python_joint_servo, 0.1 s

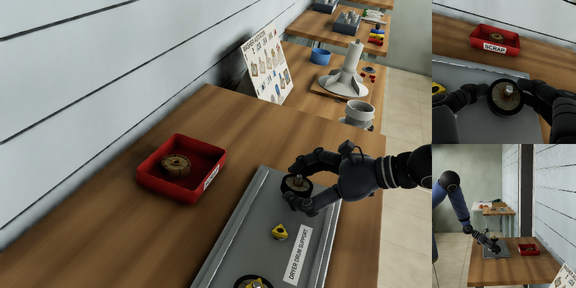R joints 132 14 -123 136 -65 -38 -81, 707 6 46, 81 13 -57, 27 -95 17, 53, tips 0 -38 166, 15 32 167, -15 43 169. Torso joints 452. Camera 501 644 536, 46 -70 -54, -79 -61 13
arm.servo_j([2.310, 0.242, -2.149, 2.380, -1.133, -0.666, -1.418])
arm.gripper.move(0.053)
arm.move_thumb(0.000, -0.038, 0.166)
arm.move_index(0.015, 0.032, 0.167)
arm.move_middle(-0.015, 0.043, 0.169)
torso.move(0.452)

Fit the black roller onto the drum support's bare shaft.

arm.servo_j([2.303, 0.240, -2.153, 2.379, -1.132, -0.670, -1.418])
arm.gripper.move(0.038)
arm.move_thumb(0.000, -0.031, 0.164)
arm.move_middle(-0.015, 0.031, 0.168)
